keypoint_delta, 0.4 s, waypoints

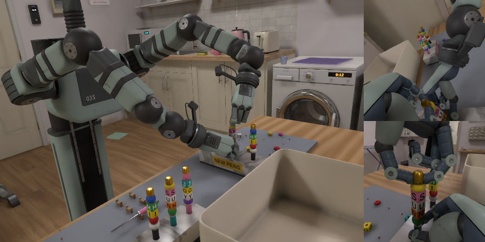R 116 345 724, 46 67 59, 79 0 -61, 2, tips 14 27 105, 14 48 106, 6 37 57, -8 35 50. L 116 270 722, -26 97 5, 16 -1 99, 1, tips 15 -28 90, 15 -47 92, 5 -37 55, -8 -34 49. Base. Camera 410, -3 32 95, 100 8 0

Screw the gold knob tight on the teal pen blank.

R499499500505501497498501503t499505499i501495499m500500499r500500500 L499499500500500505498500496t499501500i500499500m500500501r500500501
